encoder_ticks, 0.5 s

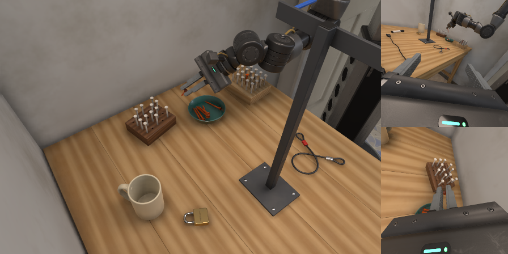R joints 2 7 32 98 44 -50 -54, 378 -677 141, 26 -76 -60, -50 -64 58, 9. L joints 50 31 -114 60 29 60 -116, 467 108 124, -9 -99 -7, -100 9 4, 110. Torso joints 910. Camera 983 -505 683, -64 -18 -75, -23 97 -3
2070,2127,2418,3168,2544,1476,1431,9,2613,2399,748,2734,2377,2726,732,110,910

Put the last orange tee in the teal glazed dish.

1973,2107,2266,3133,2632,1517,1177,0,2613,2398,748,2734,2377,2725,732,110,910
